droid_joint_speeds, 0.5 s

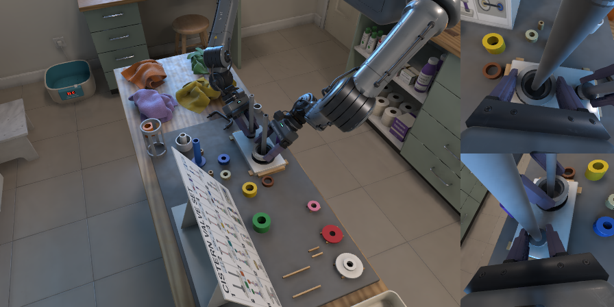R joints 59 30 -110 76 -32 26 -157, 370 -52 844, -29 67 -68, 92 40 0, 35. L joints 57 16 -139 99 30 -78 -74, 371 57 847, 73 -2 -68, -3 -100 0, 74. Torso joints 651. Base. Camera 741 789 1697, -22 -65 -73, -94 35 -2

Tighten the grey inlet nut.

[-0.60, 0.45, 0.40, 0.65, 0.80, -1.05, 0.66, 0.73, 0.21, 0.40, -0.17, 0.07, 0.08, 1.39, -1.00, 0.30, -0.002, 0.000, 0.000, 0.000]
